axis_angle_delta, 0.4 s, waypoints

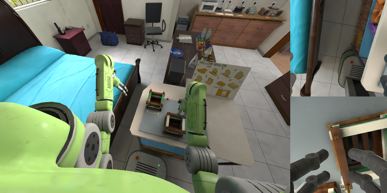R 470 -142 148, 0 0 -100, -99 17 0, 27, tips 18 -22 147, 18 22 147, -18 22 146, -18 -21 146. L 470 347 214, 0 0 -100, 18 -98 0, 126, tips 18 74 147, 18 -74 147, -18 -74 147, -18 74 147. Base. Camera 103 21 777, 56 16 -81, 27 -96 0

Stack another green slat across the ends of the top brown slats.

right position: 1.9 -4.2 0.2; rotation: 0.00 0.00 -1.00 17.0; gripper: 2.7; thumb: 0.0 0.0 0.0; index: 0.0 0.0 0.0; middle: 0.0 0.0 0.0; ring: 0.0 0.0 0.0
left position: 0.0 0.0 0.0
base: 0.0 0.0 0.0
